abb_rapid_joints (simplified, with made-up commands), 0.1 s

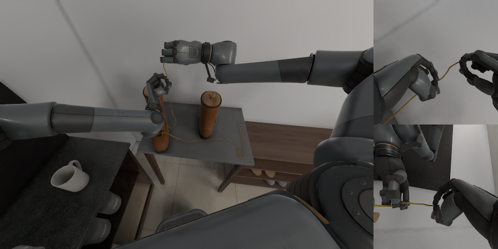R joints 91 81 -99 108 40 44 -9, 608 -67 440, 70 69 -20, -59 71 39, 0, tips 17 38 108, 24 51 109, 6 44 65, -13 42 58. L joints 88 44 -96 112 150 75 26, 618 -72 350, 51 -84 20, -81 -55 -23, 0, tips 17 -40 107, 24 -50 109, 6 -45 65, -13 -42 58. Torso joints 631. Base. Camera 125 -21 626, 62 -17 -76, -27 -96 0
T_ROB_R: MoveAbsJ [91.0,81.2,-99.0,107.6,40.1,44.2,-8.5], v10, fine, tool0;
T_ROB_R: g_MoveTo 0.0;
T_ROB_R: Set_thumb [17.2,38.1,108.1];
T_ROB_R: Set_index [24.3,51.1,109.4];
T_ROB_R: Set_middle [5.6,44.0,65.4];
T_ROB_R: Set_ring [-13.4,42.0,58.1];
T_ROB_L: MoveAbsJ [88.1,43.8,-95.9,112.4,150.4,75.2,26.5], v10, fine, tool0;
T_ROB_L: g_MoveTo 0.0;
T_ROB_L: Set_thumb [16.9,-39.6,107.4];
T_ROB_L: Set_index [24.2,-50.2,108.9];
T_ROB_L: Set_middle [5.6,-44.9,65.4];
T_ROB_L: Set_ring [-13.5,-42.1,57.7];
Set_torso [630.5];
Set_base [0.0,0.0,0.0];

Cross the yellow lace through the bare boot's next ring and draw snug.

T_ROB_R: MoveAbsJ [87.1,83.1,-96.8,110.1,43.0,46.5,-15.2], v200, fine, tool0;
T_ROB_R: Set_thumb [18.3,42.4,105.6];
T_ROB_R: Set_index [24.3,48.0,106.9];
T_ROB_R: Set_middle [5.6,44.0,65.8];
T_ROB_R: Set_ring [-13.2,41.3,58.7];
T_ROB_L: MoveAbsJ [88.3,43.9,-95.7,112.7,150.7,75.1,26.2], v20, fine, tool0;
T_ROB_L: Set_thumb [18.0,-42.7,105.9];
T_ROB_L: Set_index [24.2,-45.8,105.7];
T_ROB_L: Set_middle [5.6,-44.4,65.4];
T_ROB_L: Set_ring [-13.3,-41.9,57.9];
